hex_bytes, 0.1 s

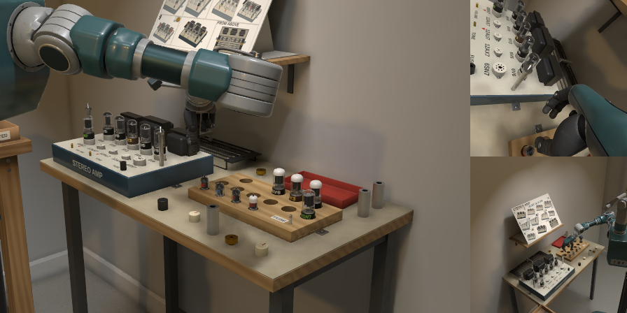R -100 425 1420, 0 100 0, -8 0 100, 38, tips 15 20 125, 24 73 125, 6 73 125, -10 40 66, -21 39 59. Base. Camera 1361, 0 31 95, 100 -1 0

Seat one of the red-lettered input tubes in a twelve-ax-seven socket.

7A87A08997FE8057CF9A1800800800800800800800800800800800800800800800800800800
